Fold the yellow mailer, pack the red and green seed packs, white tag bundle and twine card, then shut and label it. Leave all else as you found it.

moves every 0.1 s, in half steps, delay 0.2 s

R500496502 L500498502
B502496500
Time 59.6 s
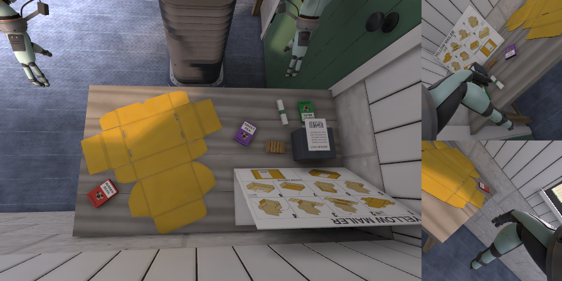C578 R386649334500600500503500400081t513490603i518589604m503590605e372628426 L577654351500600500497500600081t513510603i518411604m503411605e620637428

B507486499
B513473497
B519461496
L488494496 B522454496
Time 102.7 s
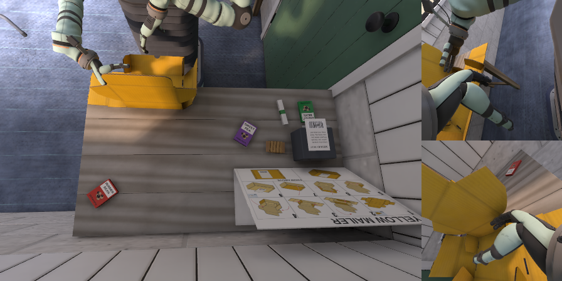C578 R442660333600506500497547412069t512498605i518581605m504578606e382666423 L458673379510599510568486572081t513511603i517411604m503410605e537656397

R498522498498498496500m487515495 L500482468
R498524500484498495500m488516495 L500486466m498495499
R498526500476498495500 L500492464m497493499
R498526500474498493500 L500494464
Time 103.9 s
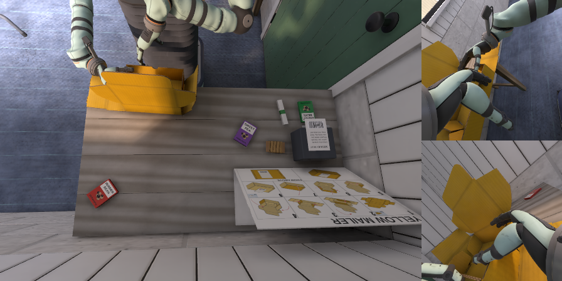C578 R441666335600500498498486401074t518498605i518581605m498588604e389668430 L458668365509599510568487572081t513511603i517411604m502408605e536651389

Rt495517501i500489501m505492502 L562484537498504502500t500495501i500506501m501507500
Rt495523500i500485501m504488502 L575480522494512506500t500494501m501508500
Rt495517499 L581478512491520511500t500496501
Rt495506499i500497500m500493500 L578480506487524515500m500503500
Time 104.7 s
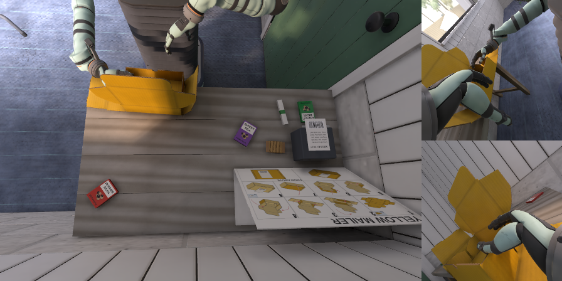C578 R441667335600499498498486401047t517515606i518570606m504577605e389668431 L487662368495600496584506554077t513505604i517417605m503416605e571644410

Rt495491500i500505500 L566494458483526517500e547464550
Rt495493500i500503500 L564494459483526515500e534468536
Rt494495499i500502499m499500500 L564496457483526515500e521476525
L564496457483526517500e511488515
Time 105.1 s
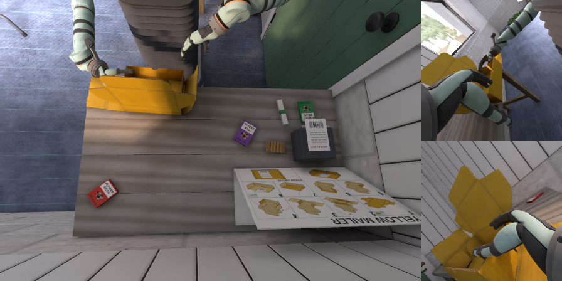C578 R441667335600500498498486401062t519504606i518578606m505580605e389668430 L501661359481597486591523534076t513505604i517417605m503416605e582636421

Rt494501499i500499500m499499500 L562494455483526517500e500502502
Rt494500499 L559496451485526515500e491510486
Rt494498499i500499500 L543498444485526515500
Rt494496500i500501500m499500500 L521498435483526515500
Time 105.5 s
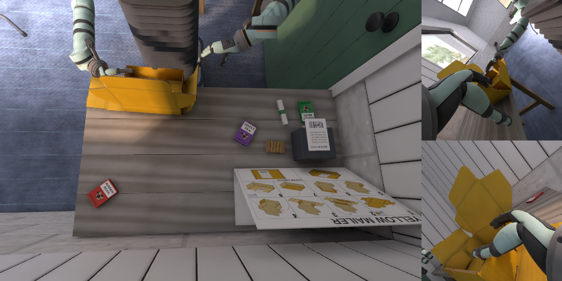C578 R442666335600500498498486401062t519505605i518578606m505580605e389669430 L515660348465591480592538511076t513505604i517417605m503416605e582635422

L498500428487520511500
Rt493496500i500502500 L484500427492512506500
L485498445
L491498472498502498500
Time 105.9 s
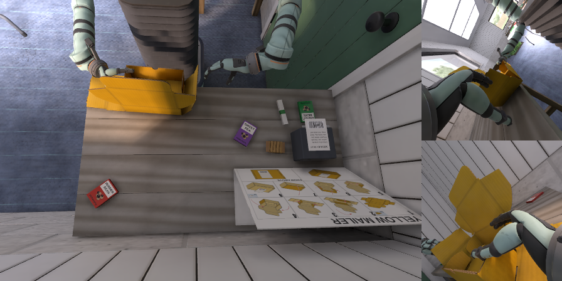C578 R442667335600500498498486401065t520502605i518579606m505580605e389668430 L516660332453585478588547493076t513505604i517417605m503416605e575638407

L496498492498500498500
hold
Rt493500499i500499500m499499500
Rt493501500i500498500
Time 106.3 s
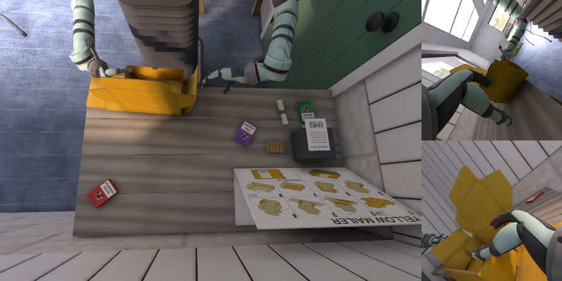C578 R442667335600500498498486401066t520501605i518579606m505581605e389668431 L515660328453585478588547492076t513505604i517417605m503416605e573638403

hold
Rt493499500i499500500
Rt493498499i500501500
Rt493497499 L496496502
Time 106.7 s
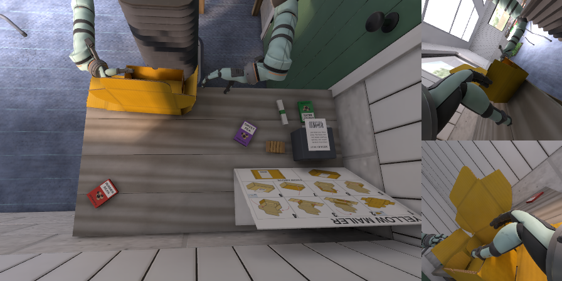C578 R442667335600500498498486401064t520503606i517578606m505581605e389668431 L515660328453585478588547492076t513505604i517417605m503416605e573638403

hold
Ri500501500m499500500
Rt493497500
hold
L496498494
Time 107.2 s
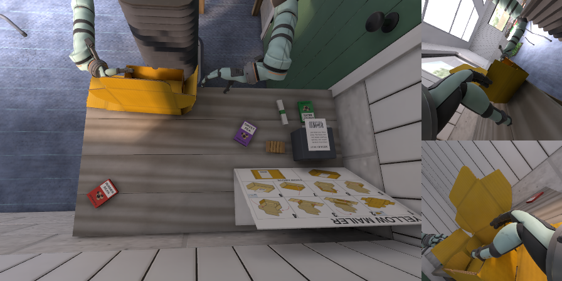C578 R442667335600500498498486401066t520501605i518579606m505581605e389668431 L515660329453585478588547492076t513505604i517417605m503416605e573638404

L486498471502504502500
Rt493502499i500498500m499498500 L472496457502506502500t500498500i500502500m500501500
Rt494505500i500496500m499497500 L453488475494504494500t500490502i500508502m500504501
Rt494505500 L438478497483500489500t500497500i500502500m500503500
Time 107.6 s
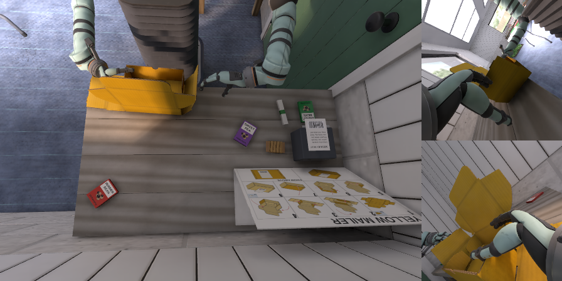C578 R442667335600500498498486401066t520501605i518579606m505581605e389668431 L511660323451585480587548490076t513505605i517417605m503416605e569638397

R498504504t493500500i500499500 L432472506479498487500t500490501i500508501m500505500
R498504504498500498500t493497499i500501500m499500500 L432476508479498487500t500482500i500512500m500507500
Rt493496499i500502500 L434488508477496487500t501467497i500522499m500512500
Rt493495500i500502500 L442498507475494485500t500506499i500495499m500499500
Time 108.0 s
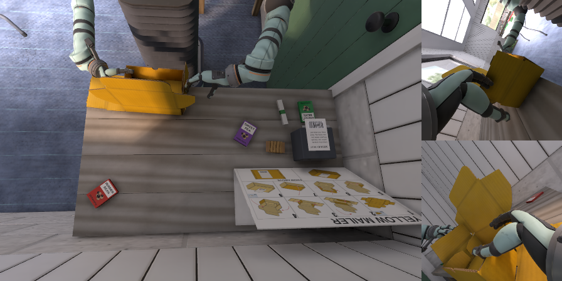C578 R441667335600499498498486401060t520505605i517577606m505580605e389669431 L497656323460586468591538485058t513494606i517426606m503422605e566639395

Ri500502500 L464500506475492485500
Rt493496500 L484500507481492487500m501491500
Rm499500501 L494498506489494491500i501492499m500496500
Li501494499m500499500
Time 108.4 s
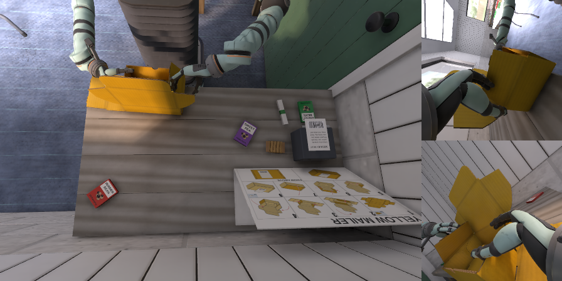C578 R441667335600499498498486401065t520502606i518579606m505580605e389669431 L489656323471583451596524485061t513496605i517425606m503421605e564642396

Rt493500499 L498498500498500500500
Rt493502500i500498500m499498500 Li501495500m500501500
Rt493503500i500497500
Rt493500500i500499500
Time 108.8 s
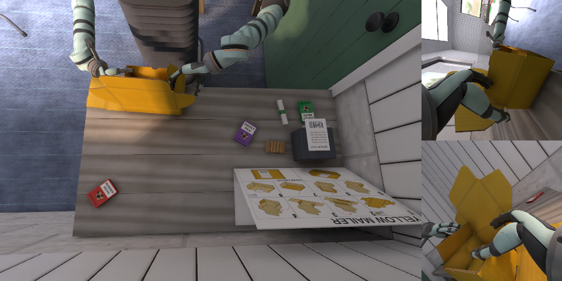C578 R441667335600499498498486401064t520503605i518579606m505581605e389669431 L489656323473582449596523485067t513500605i518421605m503420605e564642397

Rt493498499m499499500
Rt493497499i500502500m499500500 L496500502500500498500t500499500i500500499m500502500
Rt493496499 L480510505498496492500t500497500i500501500
Ri500502500 L464524506493492484500t500486500i500509501m500505500
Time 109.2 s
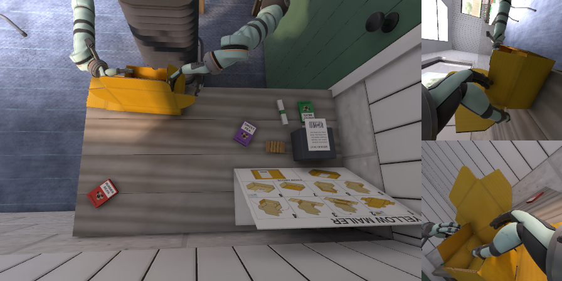C578 R441667335600499498498486401062t520504605i518578606m505580605e389669431 L489656323473582449596522485067t513500605i518420605m503421605e564642397

Rt493496500 L464532506495490484500t501474498i500517500m500509499
Rm499500500 L476536503501492486500t500502500i501500500m500499500
L486542501515496487500i501496499m500497500
L492546498525498489500t499509500i501498500m500502501
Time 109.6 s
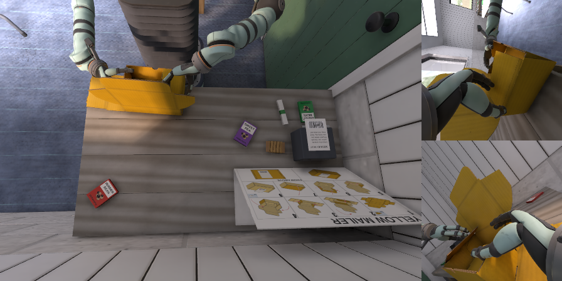C578 R441667335600499498498486401065t520502605i518579606m504581605e389668431 L483663324485583446599512491041t513483605i517431606m503428605e560645395

Rt493499499i500499500 L496546496530500490500t500504499i501498499m500502500
Rt493503500i500497500m499498500 L500544496532502490500t500501499i500502500
Rt493503500 L498536494525500489500t500501500m500501500
Rt493500500i500499500 L494528492519498487500t500493500i500506501m500503500
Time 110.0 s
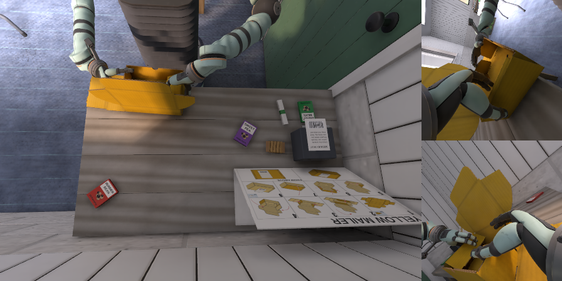C578 R441667335600499498498486401063t520504605i518578606m504581605e389668431 L482674324492594466600506493056t513494604i518425605m503427605e556642389

Rt493497499i500501500 L496514494512498491500
Rm499500500 L502502498t500493500
Rt492496499i500502500 L506498502t500493500i500506500m500504500
Rt492495500 L508496502t500493499i500506499m500505499
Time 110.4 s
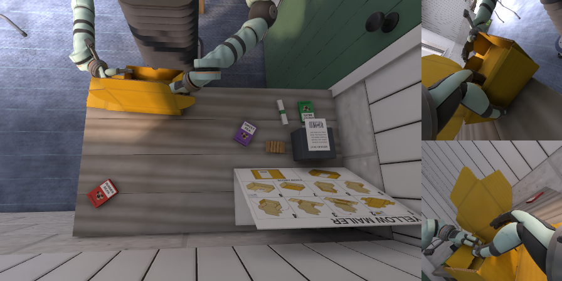C578 R441667335600499498498486401062t520505605i518578606m504580605e389669431 L482678323498597475600500494046t513488605i518429606m503429605e553641385

L508496502t500492499i500508499m500505499
L508496502t500492499i500509499m500506499
L506496500t500491499i499510499m500507500
Rt493501499i500499500m499499500 L504496500t501491499i499510499m500507500
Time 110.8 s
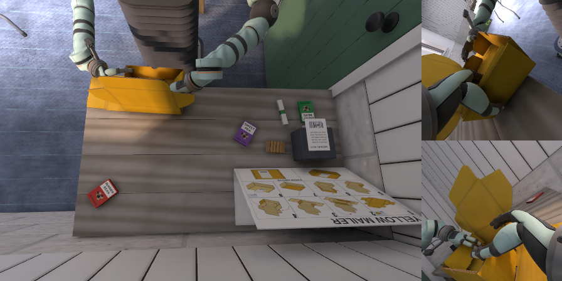C578 R441667335600499498498486401066t520501606i518579606m504580605e389669431 L483678323498597474600500494034t513481604i518433605m503434605e554640386

Rt493504499i500497500m499498500 L504494500t501490498i499510499m500506500
Rt493504500 L504494502t501489497i500510498m500506499
Rt493500500i500499500 L502494502t500488496i500510498m500506499
Rt493497500i500501500m499500500 L502494502t500488496i500509498m500506499
